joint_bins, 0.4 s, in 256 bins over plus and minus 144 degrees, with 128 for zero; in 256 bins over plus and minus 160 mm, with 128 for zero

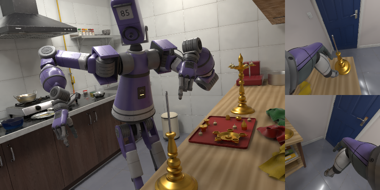R joints 78 134 -105 136 35 -18 80, 202 -456 172, 15 21 -97, 82 -57 0, 52, tips 15 1 124, 15 93 125, 7 43 75, -10 40 66. L joints 75 15 -41 104 58 -91 30, 472 -55 320, -15 -23 -96, -79 62 -2, 29, tips 15 -16 124, 15 -77 126, 6 -44 74, -10 -40 66. Torso joints 502. Base. Camera 1151 -591 505, -86 46 -19, 49 86 -12

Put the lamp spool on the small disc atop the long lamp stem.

128 128 128 128 128 128 128 138 128 128 128 128 128 128 128 128 128 128 128 128 131 138 134 143 143 123 137 77 128 128 128 128 128 128 128 128 128 128 128 128 128 128 128 128
